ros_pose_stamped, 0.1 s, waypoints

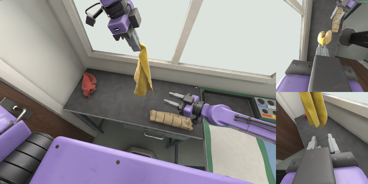R 417 -81 978, 40 83 -39, 90 -43 0, 40. L 457 92 1221, 16 -34 -93, -99 1 -17, 2. Base. Head 12 58. Camera 117 14 1478, 52 11 -85, 21 -98 0
right_pose: {position: {x: 0.4166, y: -0.0812, z: 0.9782}, orientation: {x: -0.704, y: -0.445, z: -0.469, w: 0.293}}
right_gripper: {position: 0.0400}
left_pose: {position: {x: 0.4573, y: 0.0924, z: 1.2208}, orientation: {x: 0.679, y: -0.709, z: 0.179, w: 0.062}}
left_gripper: {position: 0.0019}
base: {forward: 0.0000, left: 0.0000, turn_left: 0.000}
head: {pan: 0.211, tilt: 1.013}

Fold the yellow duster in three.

right_pose: {position: {x: 0.4146, y: -0.0474, z: 0.9847}, orientation: {x: -0.727, y: -0.350, z: -0.531, w: 0.258}}
right_gripper: {position: 0.0355}
left_pose: {position: {x: 0.4573, y: 0.0926, z: 1.2209}, orientation: {x: 0.684, y: -0.705, z: 0.178, w: 0.062}}
left_gripper: {position: 0.0000}
head: {pan: 0.204, tilt: 1.010}
